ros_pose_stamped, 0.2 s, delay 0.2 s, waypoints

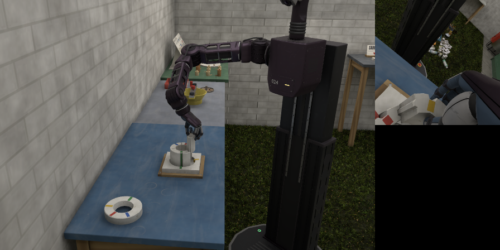R 410 -230 155, 10 -12 -99, -66 73 -16, 21, tips 13 27 105, 20 61 105, 2 60 104, -8 34 55, -18 33 50. Base. Camera 1330 869 807, -58 -71 -39, -78 63 0
pose: {position: {x: 0.4099, y: -0.2297, z: 0.1545}, orientation: {x: -0.357, y: 0.931, z: -0.074, w: 0.025}}
gripper: {position: 0.0208}
thumb: {thumb_x: 0.0133, thumb_y: 0.0270, thumb_z: 0.1051}
index: {index_x: 0.0198, index_y: 0.0607, index_z: 0.1053}
middle: {middle_x: 0.0023, middle_y: 0.0601, middle_z: 0.1044}
ring: {ring_x: -0.0079, ring_y: 0.0341, ring_z: 0.0554}
little: {little_x: -0.0176, little_y: 0.0325, little_z: 0.0504}
base: {forward: 0.0000, left: 0.0000, turn_left: 0.000}

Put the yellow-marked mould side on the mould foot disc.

pose: {position: {x: 0.4101, y: -0.2301, z: 0.1316}, orientation: {x: -0.360, y: 0.930, z: -0.074, w: 0.026}}
gripper: {position: 0.0065}
thumb: {thumb_x: 0.0138, thumb_y: 0.0447, thumb_z: 0.0997}
index: {index_x: 0.0192, index_y: 0.0518, index_z: 0.1035}
middle: {middle_x: 0.0029, middle_y: 0.0519, middle_z: 0.1017}
ring: {ring_x: -0.0080, ring_y: 0.0342, ring_z: 0.0548}
little: {little_x: -0.0174, little_y: 0.0325, little_z: 0.0505}
base: {forward: 0.0003, left: 0.0002, turn_left: 0.000}
